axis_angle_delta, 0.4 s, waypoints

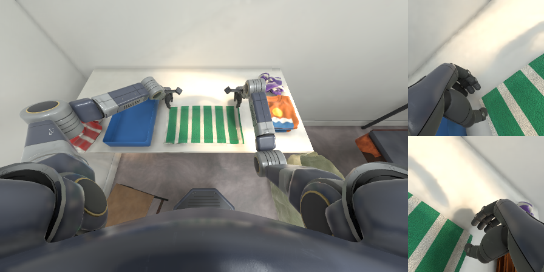R 636 -191 62, -3 0 -100, 100 0 -3, 36, tips 15 21 124, 21 72 126, 4 72 125, -12 72 122, -28 75 109. L 630 195 63, -3 0 -100, -100 0 3, 36, tips 15 -21 124, 21 -72 125, 4 -73 125, -12 -73 121, -28 -75 109. Base. Head 0 62. Camera 100 0 666, 47 0 -88, 0 -100 0

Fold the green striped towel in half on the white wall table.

right position: 1.2 -0.1 -0.5; rotation: -0.19 -0.89 0.42 0.2; thumb: 0.0 0.0 0.0; index: 0.0 0.0 0.0; middle: 0.0 0.0 0.0; ring: 0.0 0.0 0.0
left position: 1.0 0.0 -0.6; rotation: 0.13 -0.89 0.44 0.1; gripper: 3.7; thumb: 0.0 0.0 0.0; index: 0.0 -0.1 0.0; middle: 0.0 -0.1 0.0; ring: 0.0 0.0 0.1; little: 0.0 0.0 0.0
base: 0.0 0.0 0.0
